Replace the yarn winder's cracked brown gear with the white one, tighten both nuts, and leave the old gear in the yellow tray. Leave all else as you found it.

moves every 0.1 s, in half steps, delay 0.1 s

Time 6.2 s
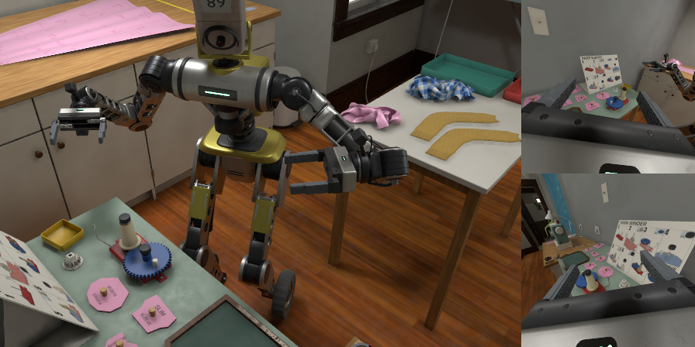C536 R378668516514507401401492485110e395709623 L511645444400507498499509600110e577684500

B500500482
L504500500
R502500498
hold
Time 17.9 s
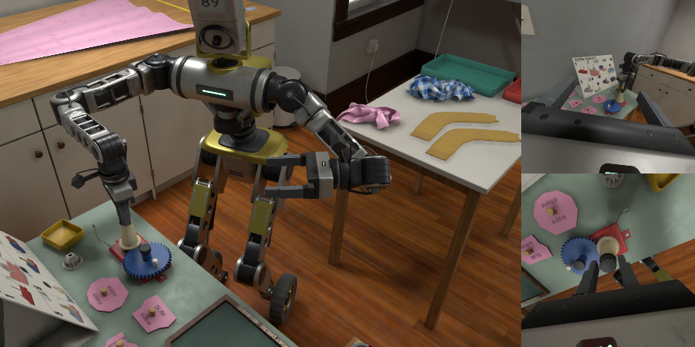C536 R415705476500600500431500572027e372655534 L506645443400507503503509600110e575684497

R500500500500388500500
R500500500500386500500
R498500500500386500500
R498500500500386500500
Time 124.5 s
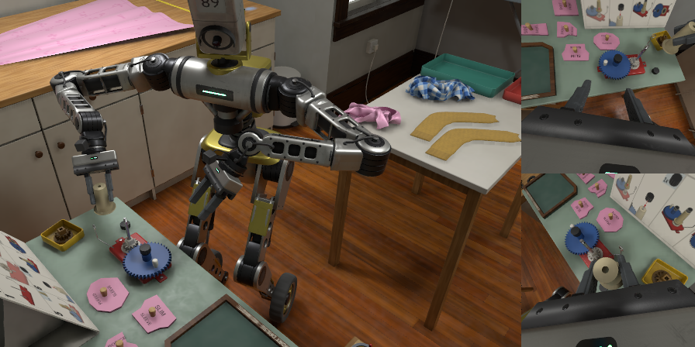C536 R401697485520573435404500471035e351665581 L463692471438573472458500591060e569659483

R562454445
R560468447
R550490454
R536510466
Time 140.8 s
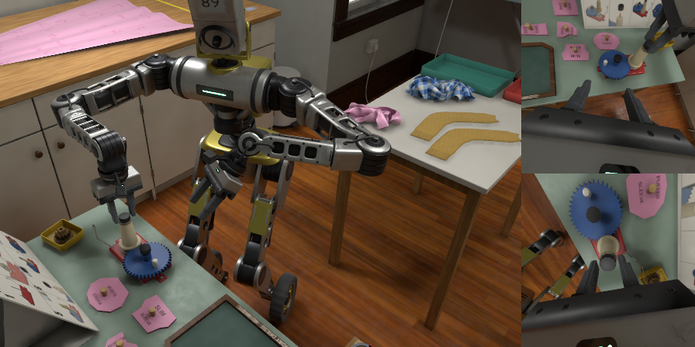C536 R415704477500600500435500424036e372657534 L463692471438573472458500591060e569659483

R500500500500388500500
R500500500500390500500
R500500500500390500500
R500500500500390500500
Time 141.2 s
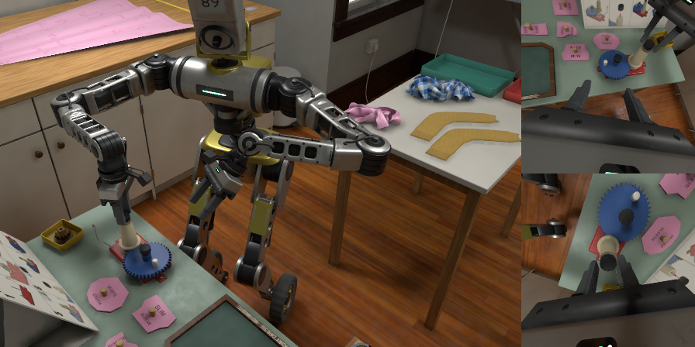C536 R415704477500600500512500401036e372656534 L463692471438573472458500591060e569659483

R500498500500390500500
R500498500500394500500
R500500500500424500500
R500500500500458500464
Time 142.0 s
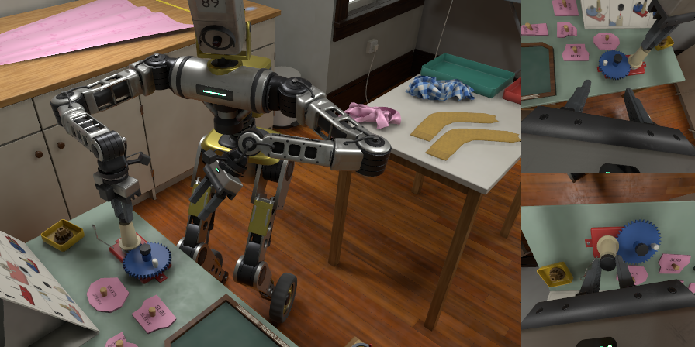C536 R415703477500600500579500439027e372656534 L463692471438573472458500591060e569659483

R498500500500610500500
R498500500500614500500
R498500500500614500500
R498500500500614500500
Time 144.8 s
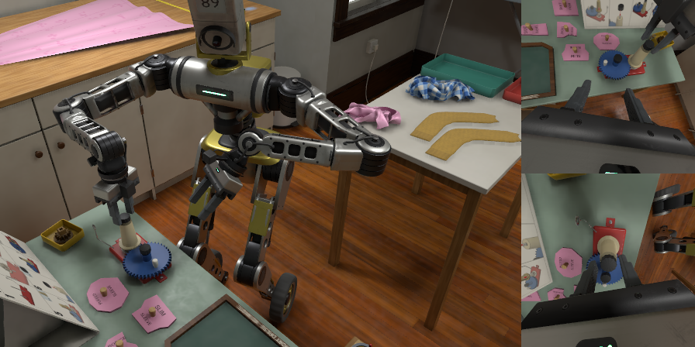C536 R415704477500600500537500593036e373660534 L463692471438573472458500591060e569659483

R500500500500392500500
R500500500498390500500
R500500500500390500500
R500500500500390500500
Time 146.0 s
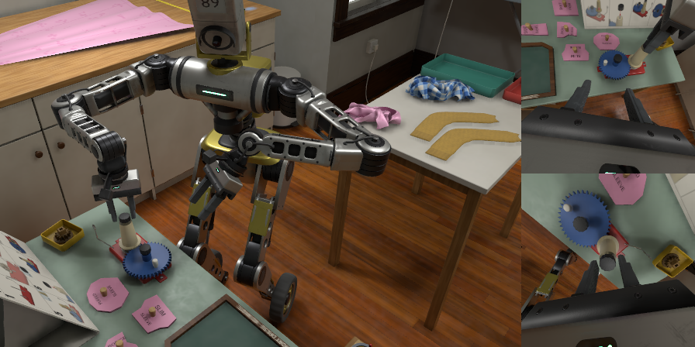C536 R415704477500600500411500455036e372657534 L463692471438573472458500591060e569659483

R500500500500390500500
R500500500500390500500
R500500500500388500500
R500500500500388500500
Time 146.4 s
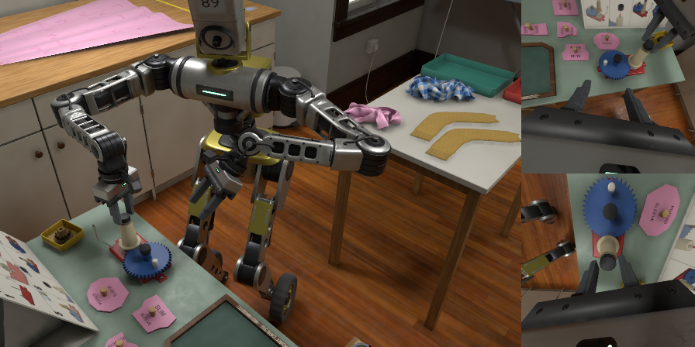C536 R415704477500600500471500404036e372657534 L463692471438573472458500591060e569659483

R500500500500390500500
R500500500500390500500
R500498500500390500500
R500498500500396500500
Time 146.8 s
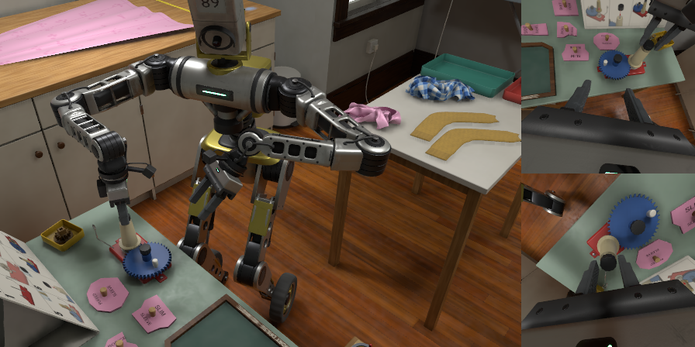C536 R415704477500600500550500414036e372656534 L463692471438573472458500591060e569659483

R500500500500424500500
R500500500500456500464
R500500500500486500500
R500500500500512500500
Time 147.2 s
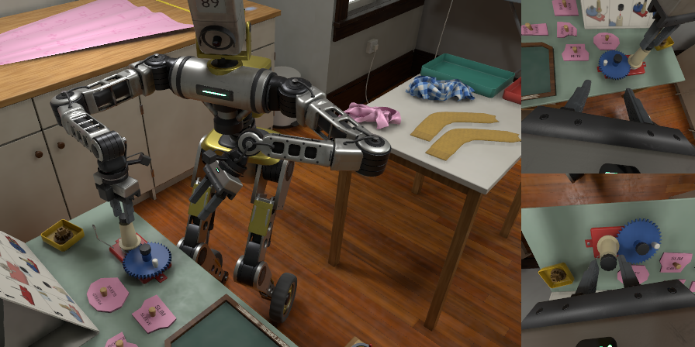C536 R415704477500600500585500447027e372656534 L463692471438573472458500591060e569659483

R500500500500554500500
R500500500500592500500
R500500500500610500500
R500500500500614500500
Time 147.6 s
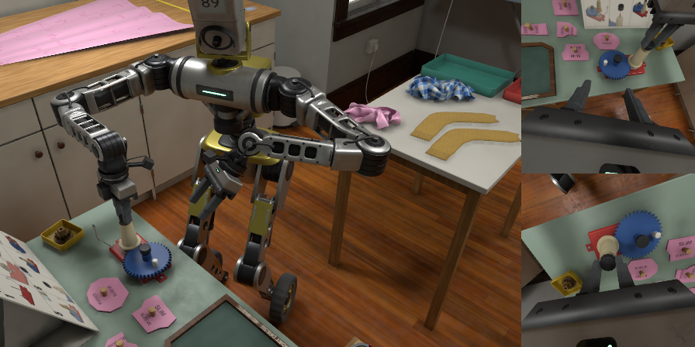C536 R415704477500600500551500414027e372656534 L463692471438573472458500591060e569659483

R500500500500614500500
R500500500500614500500
R498500500498612500500
R498500500498612500500
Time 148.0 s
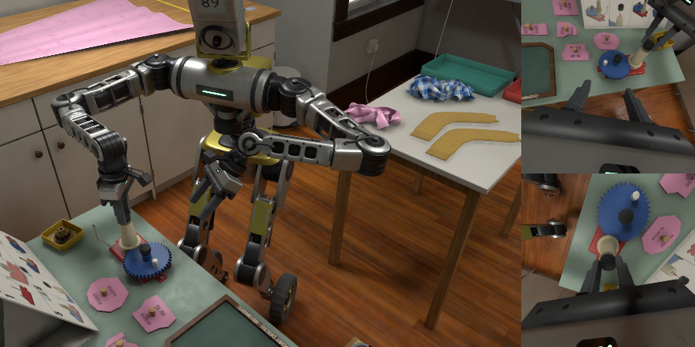C536 R415704477500600500470500404027e372657534 L463692471438573472458500591060e569659483

R500500500500614500500
R500500500500614500500
R500500500500614500500
R498500500500614500500e498498502
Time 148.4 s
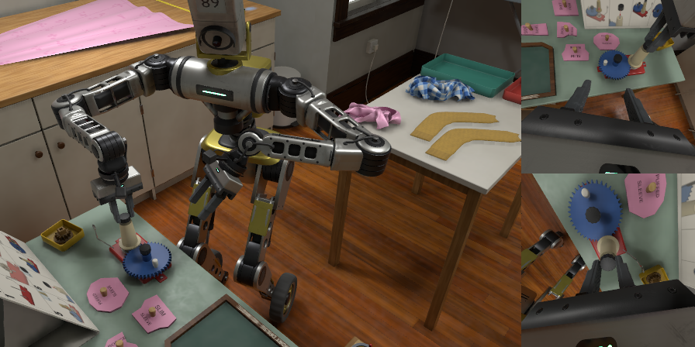C536 R415704477500600500409500457027e373658534 L463692471438573472458500591060e569659483

R498500500500614500500
R498500500500614500500
R498500500500614500500
R498500500500614500500
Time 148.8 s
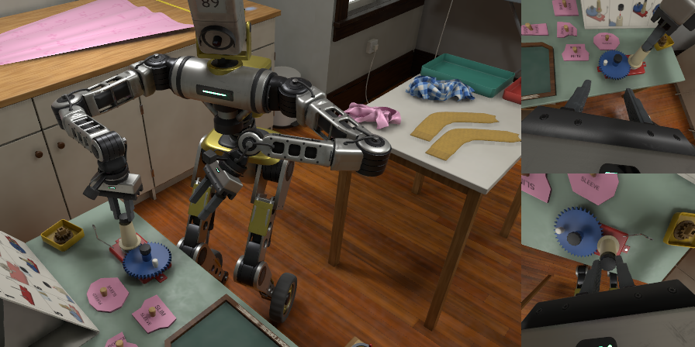C536 R415704477500600500408500539027e372658534 L463692471438573472458500591060e569659483

R498500500500612500500
R498500500500612500500
R498500500500614500500
R498500500500614500500
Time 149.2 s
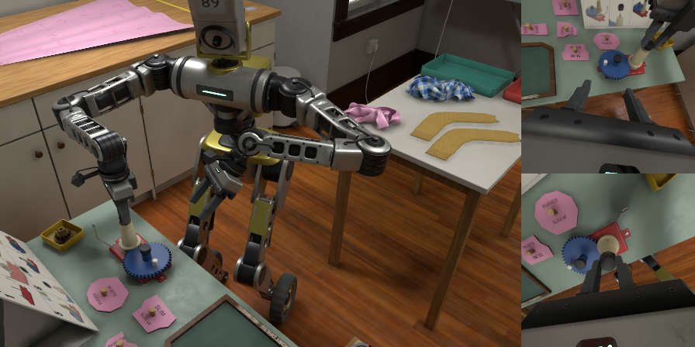C536 R415704477500600500467500594027e373660534 L463692471438573472458500591060e569659483

R498500500500614500500
R498500500500606500500
R498500500500568500500
hold
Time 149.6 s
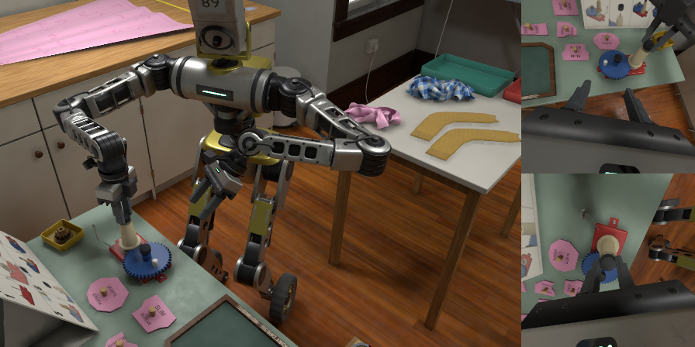C536 R415704477500600500542500591027e373661534 L463692471438573472458500591060e569659483

hold
hold
R498500500500494502515
R498500500500480502510
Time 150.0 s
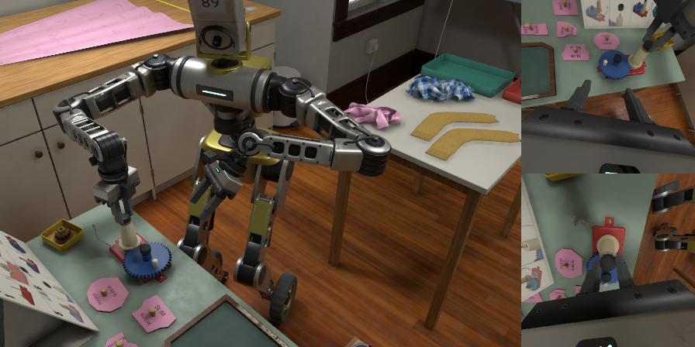C536 R415704477500600500546500589032e373661534 L463692471438573472458500591060e569659483

R500500500500444500500
R502500500500410500500
R500500500500392500500
R500500500500388500500
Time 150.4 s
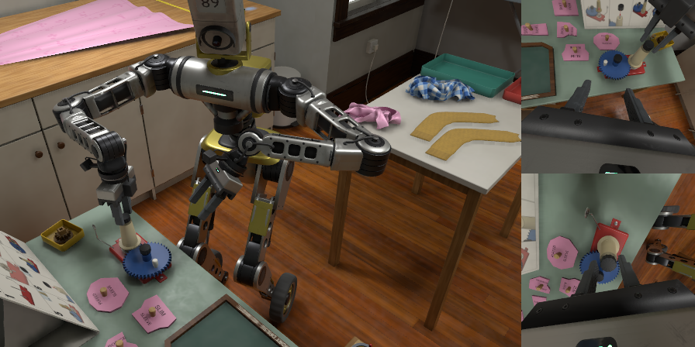C536 R415704477500600500501500600037e373660534 L463692471438573472458500591060e569659483

R500500500500388500500
R500500500500390500500
R500500500500390500500
R500500500500390500500
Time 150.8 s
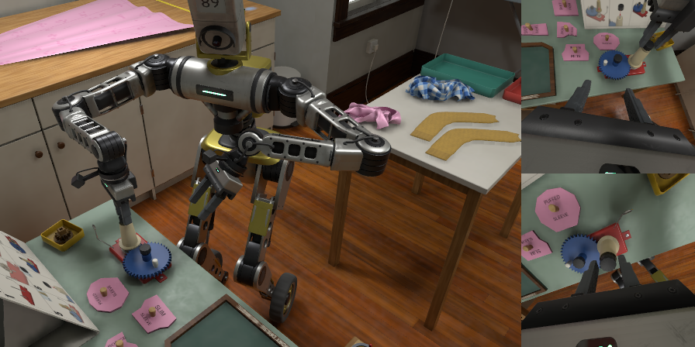C536 R415704477500600500427500569037e373659534 L463692471438573472458500591060e569659483

R500500500500388500500
R500500500500388500500
R500500500500390500500
R500500500500390500500
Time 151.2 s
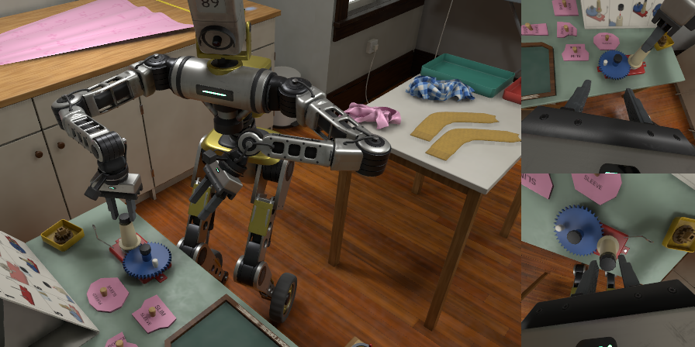C536 R415704477500600500400500493037e372658534 L463692471438573472458500591060e569659483

R500500500500388500500
R500500500500388500500
R500500500500390500500
R500500500500390500500
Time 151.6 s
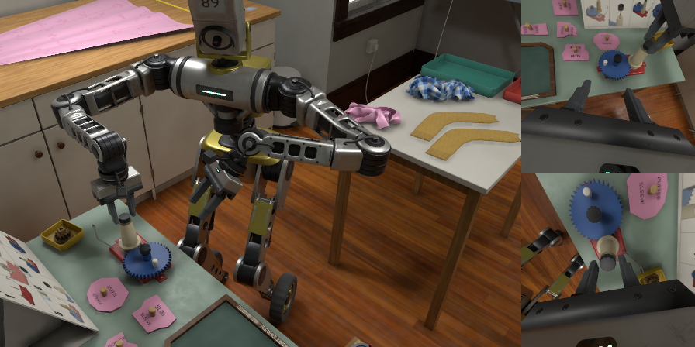C536 R415704477500600500437500423037e372657534 L463692471438573472458500591060e569659483

R500500500500390500500
R500500500500388500500
R500500500500388500500
R500500500500390500500
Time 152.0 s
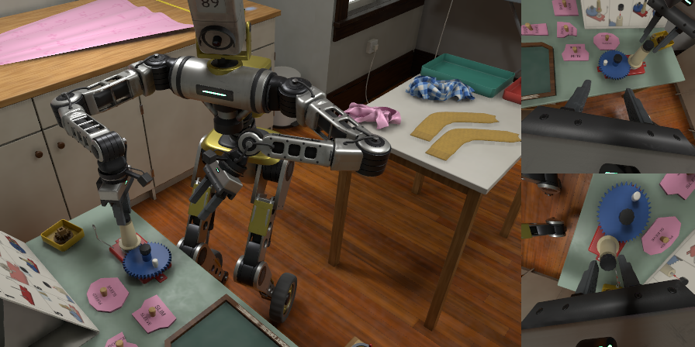C536 R415704477500600500513500401037e372656534 L463692471438573472458500591060e569659483

R500500500500390500500
R500500500500388500500
R500500500500388500500
R500500500500390500500
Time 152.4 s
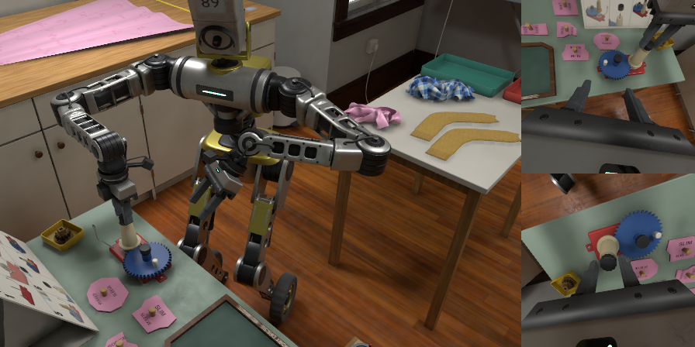C536 R415704477500600500582500442037e372656535 L463692471438573472458500591060e569659483

R500500500500390500500
R500500500500394500500
R500500500500424500500
R500500500500458502464
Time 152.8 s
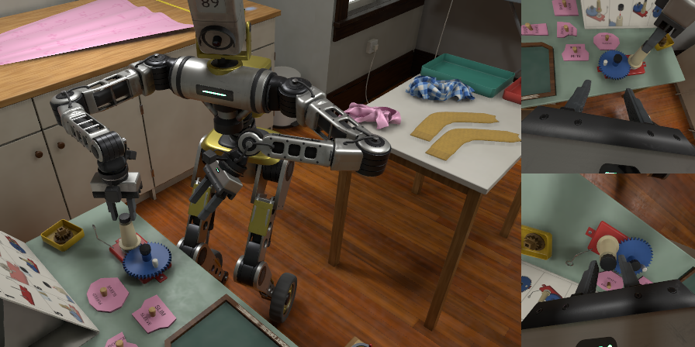C536 R415704477500600500599500516037e372655535 L463692471438573472458500591060e569659483

R500500500500486502500
R500500500500510500500
R498500500500554500500
R498500500500592500500
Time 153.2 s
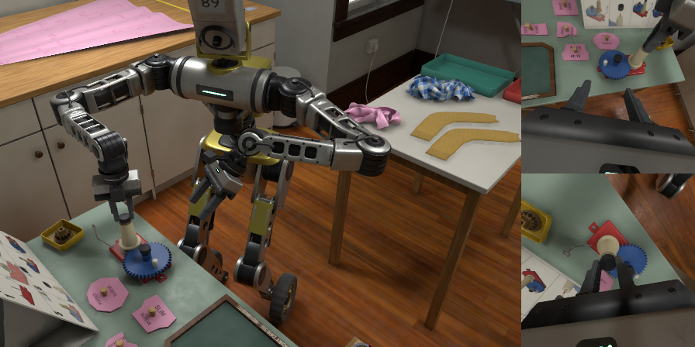C536 R415704477500600500598500519027e372655534 L463692471438573472458500591060e569659483

R498500500500610500500
R500500500500614500500
R500500500500614500500
R500500500498614500500
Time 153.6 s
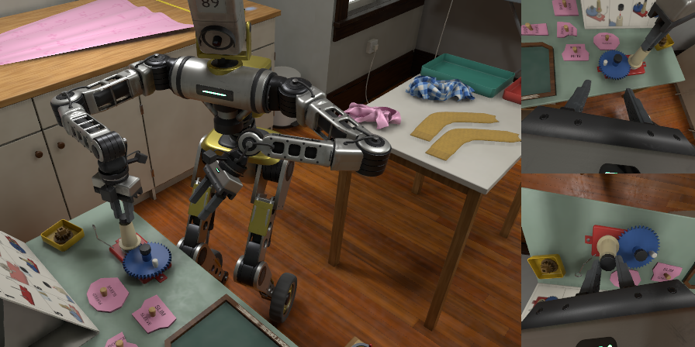C536 R415704477500600500582500442027e372656534 L463692471438573472458500591060e569659483

R498500500498614500500
R498500500500614498500e498500502
R498500500500612498500
R500500500498612500500
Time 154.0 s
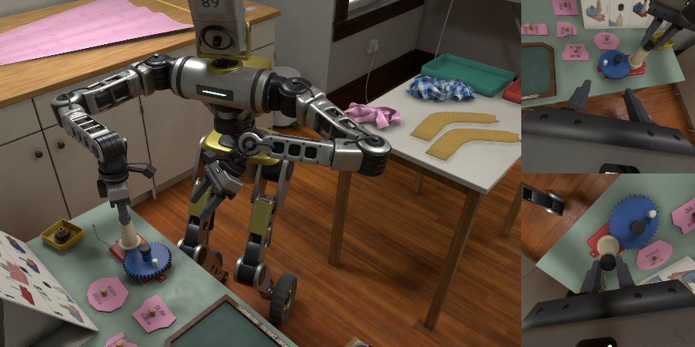C536 R415704477500600500512500401027e372656534 L463692471438573472458500591060e569659483

R500500500500614500500
R498500500500614500500
R498500500500614500500
R498500500500614500500
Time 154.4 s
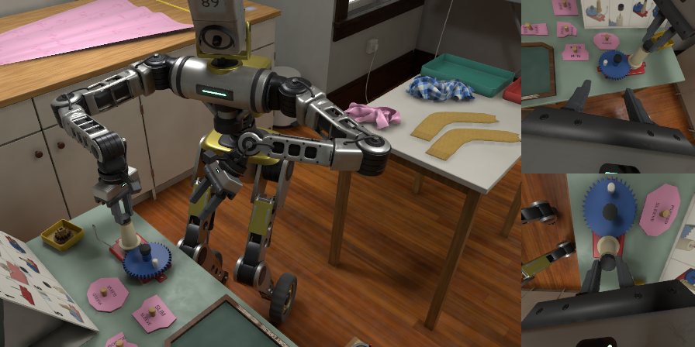C536 R415704477500600500435500424027e372657535 L463692471438573472458500591060e569659483

R498500500500614500500
R498500500500612500500
R498500500500612500500
R498500500500606500500
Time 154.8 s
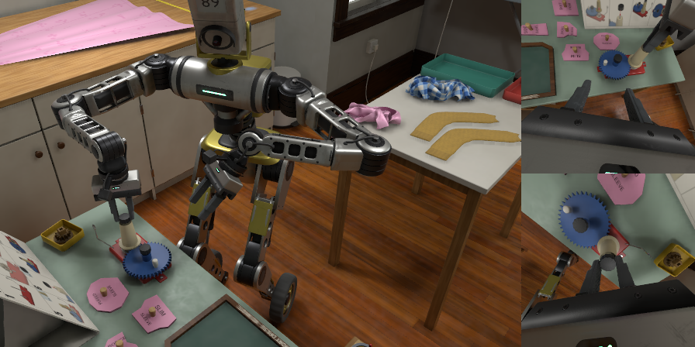C536 R415704477500600500400500497027e372658535 L463692471438573472458500591060e569659483

R498500500500568500500
R498500500500526500500
hold
hold
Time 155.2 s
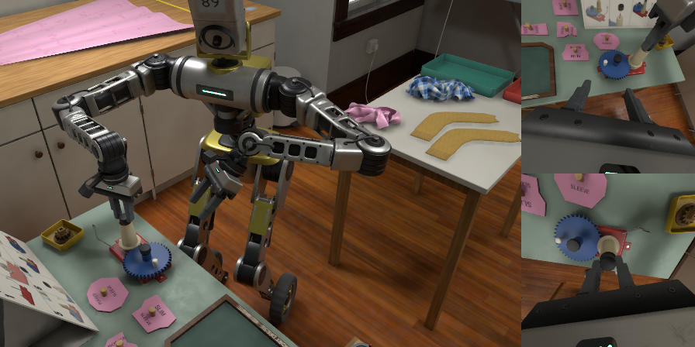C536 R415704477500600500407500537027e372659534 L463692471438573472458500591060e569659483

R498500500500516500500
R498500500500534500500
R498500500500542500500
R498500500500542500500
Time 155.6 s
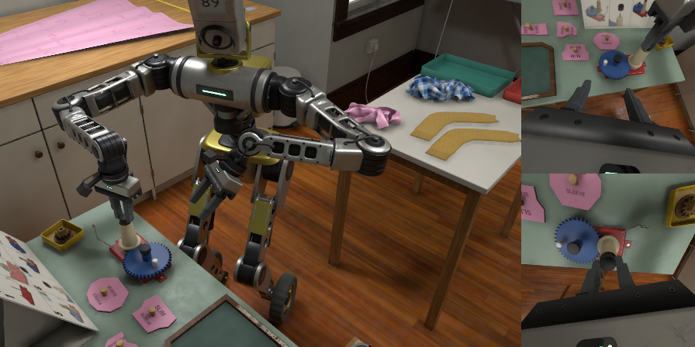C536 R415704477500600500415500552027e373659534 L463692471438573472458500591060e569659483

R498500500500542500500
R498500500500544500500
R498500500500544500500
R498500500500544500500
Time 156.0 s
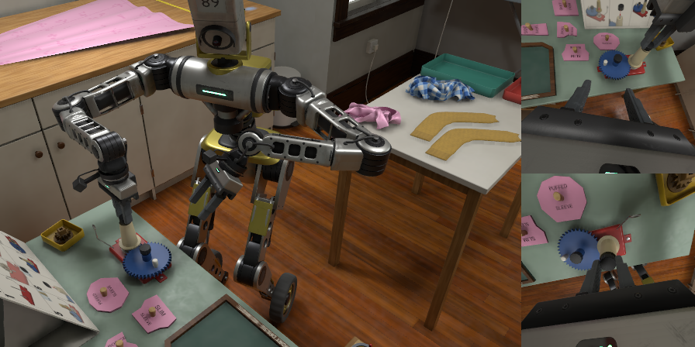C536 R415704477500600500435500576027e373660534 L463692471438573472458500591060e569659483

R498500500500544500500
R498500500500544500500
R498500500500544500500
R500500500500492500500
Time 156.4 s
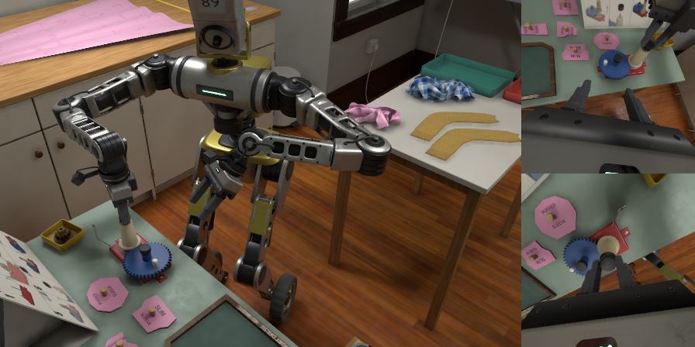C536 R415704476500600500461500592027e373660534 L463692471438573472458500591060e569659483

hold
hold
hold
hold
R500500500500514500500
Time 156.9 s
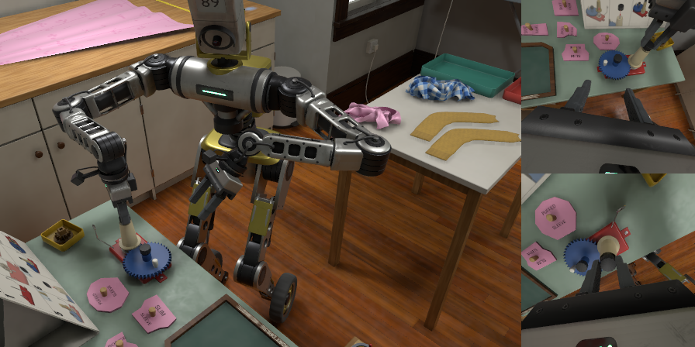C536 R415704476500600500455500589027e373660534 L463692471438573472458500591060e569659483

R500500502500530500500
R500500502500540500500
R500500502502540500500
R500500500502526500500
